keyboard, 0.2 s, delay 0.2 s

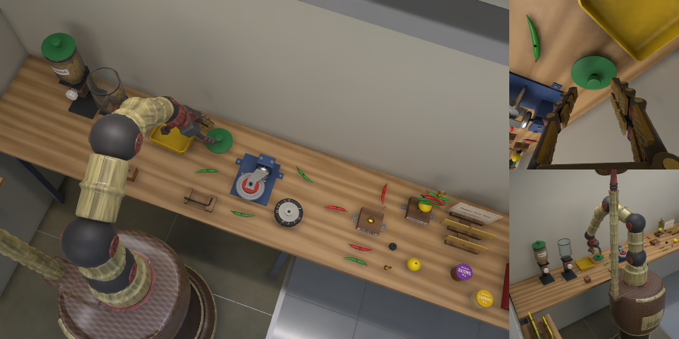R -66 1509 751, 46 87 16, -34 0 94, 56. Base. Camera 1604, 6 92 38, 100 -6 0

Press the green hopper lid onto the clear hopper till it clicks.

> d4 f8 w2
